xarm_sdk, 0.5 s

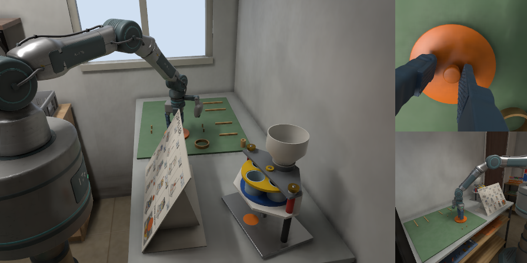R 494 518 38, 0 0 -100, 96 -29 0, 34. Base. Camera 416 -740 733, 12 87 -49, 99 -14 -1
arm.set_servo_cartesian([494.0, 517.7, 38.3, 179.9, 0.2, 73.3])
arm.set_gripper_position(321)
base.move(0.0, 0.0, 0.0)

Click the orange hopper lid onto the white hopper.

arm.set_servo_cartesian([492.4, 517.1, 34.7, 179.9, -0.3, 73.3])
arm.set_gripper_position(0)
base.move(0.0, -0.1, 0.0)
